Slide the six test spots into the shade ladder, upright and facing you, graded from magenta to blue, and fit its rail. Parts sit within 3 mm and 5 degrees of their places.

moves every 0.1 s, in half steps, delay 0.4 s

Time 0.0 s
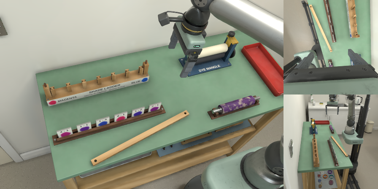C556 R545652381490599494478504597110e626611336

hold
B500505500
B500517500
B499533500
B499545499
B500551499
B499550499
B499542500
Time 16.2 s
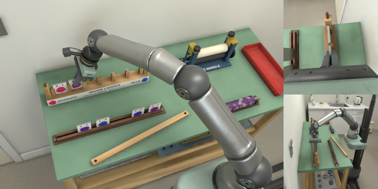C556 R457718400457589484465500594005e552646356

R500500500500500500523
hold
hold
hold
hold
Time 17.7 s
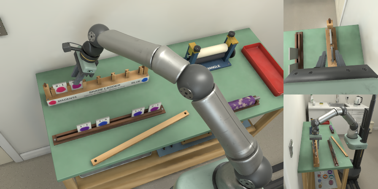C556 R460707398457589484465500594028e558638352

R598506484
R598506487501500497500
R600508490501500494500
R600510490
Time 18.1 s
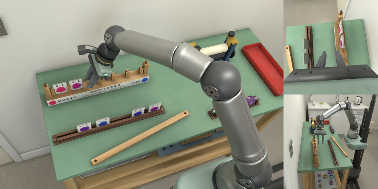C556 R478704391458589484465500594028e572625345

R598510491501498497500
R600510490501498497500
R600512490
R596514488501500497500
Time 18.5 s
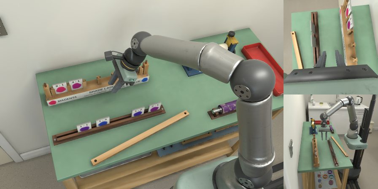C556 R500706388460590485465500594028e586617339

R593516487
R581518488
R564522491
R539522493
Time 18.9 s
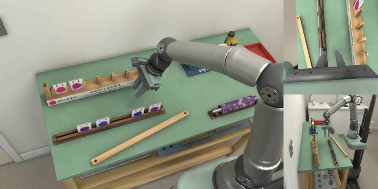C556 R522708386461591486465499593028e598612332

R519518496
R506510498
hold
hold
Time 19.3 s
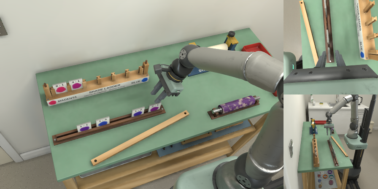C556 R539713384461591486465499594028e604611328

R494516499
R491532497
R488546496
R487550495
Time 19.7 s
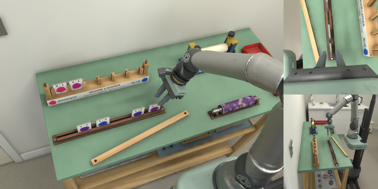C556 R540715383461591486465500594028e604611329

R489540495
R495524496
R497512499
hold
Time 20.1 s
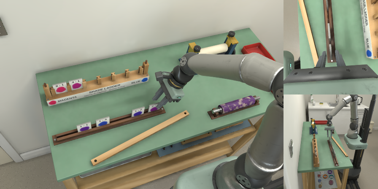C556 R538722383462591486465500593028e599612333

hold
R500498500500500500472
hold
hold
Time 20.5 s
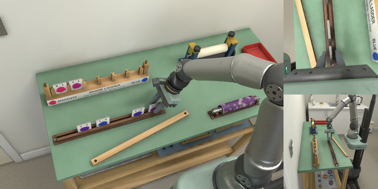C556 R537727382462591486464500593028e597613335

hold
hold
hold
R500484500
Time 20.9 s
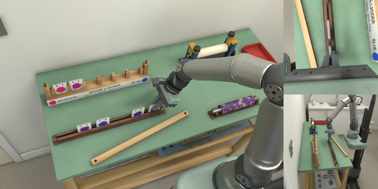C556 R537727382462591486464500593005e597613335

R500462500
R498434501
R492414503
R477414509
R457428515
R430452526
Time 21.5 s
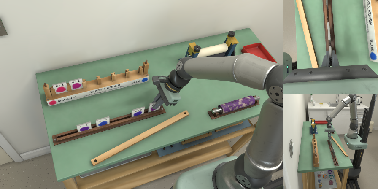C556 R537721382462591486464500593005e601611331

R410472532
R402488538
R401494536
R399496537
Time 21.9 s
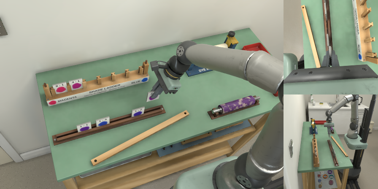C556 R530704385462591486464500593005e601611330

R399498537e426536541
R399502537
R400504534
R407504534
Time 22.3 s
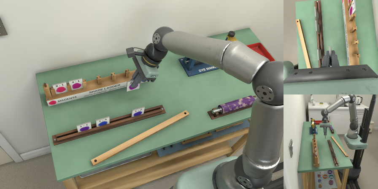C556 R508701393462591485464500593005e586617340

R415506531
R432514524
R452522518
R475522510
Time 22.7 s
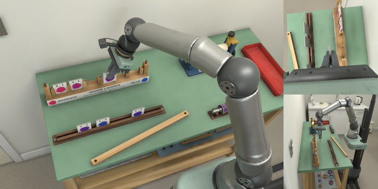C556 R485701401462591485464500593005e569628349

R491518504
hold
R501502502
hold
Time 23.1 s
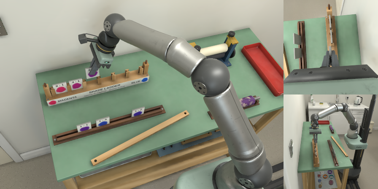C556 R472705405462591485464500593005e561637355

hold
R502506499
R502512499
R502518499
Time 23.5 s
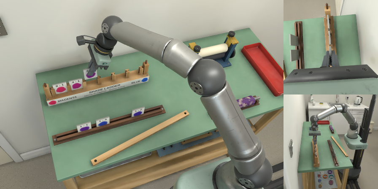C556 R472706406462591486464500593005e561637355

R500522500
R500530500
R500536500
R500534500
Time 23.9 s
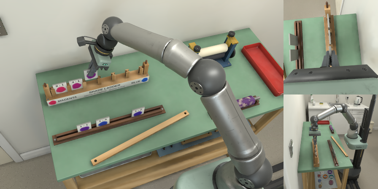C556 R472708406462591486464500593005e560637355

R500528500
R500518500
R500510500
hold
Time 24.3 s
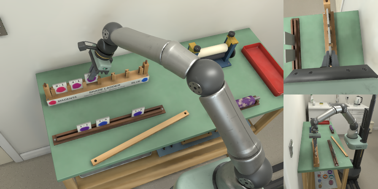C556 R472715406462591485464500593005e559639356

hold
R501500502500500500523
hold
hold
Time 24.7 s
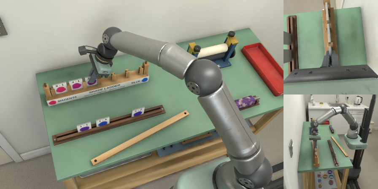C556 R472719406462591485464500593005e559639356

hold
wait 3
R499500498
hold
hold
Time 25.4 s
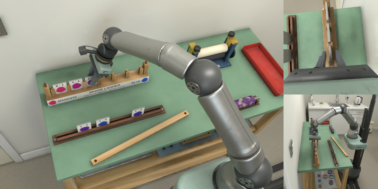C556 R472719406462591485464500593028e559639357

hold
R500486500
R500470500
R501452494
R504442485
R507448461
R511464437498500501500
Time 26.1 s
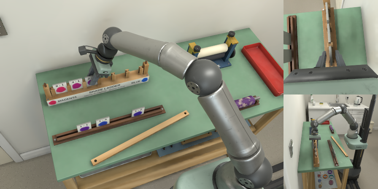C556 R472717406461591486464500593028e560638356

R507486418
R503500408
R498510405
R496516406498500501500
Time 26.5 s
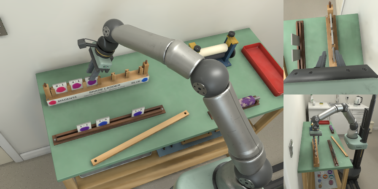C556 R473705400461591485465500593028e564631350

R496520409
R495522411
R497524425
R498528443
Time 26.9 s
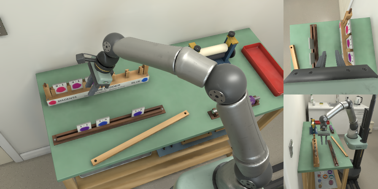C556 R474706379461591485464500593028e569624339

R500524468
R500518486
R499510496
R500504500
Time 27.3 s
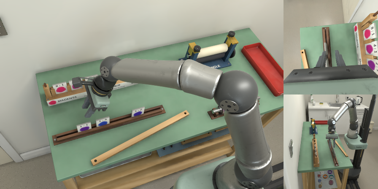C556 R473711361460590484464500593028e570622333

hold
hold
R496514498
R491532497
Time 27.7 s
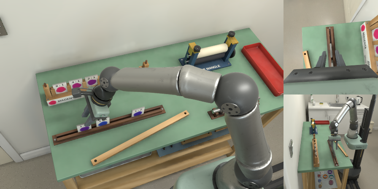C556 R473715358460591484464501593028e570622332

R488546496
R488550496501500502500
R491540497
R493526497
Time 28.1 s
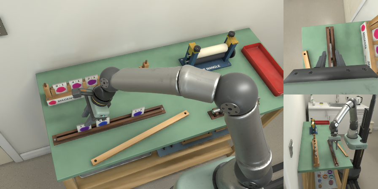C556 R472717358460590484464501593028e568623333

hold
hold
R500500500500500500472
hold
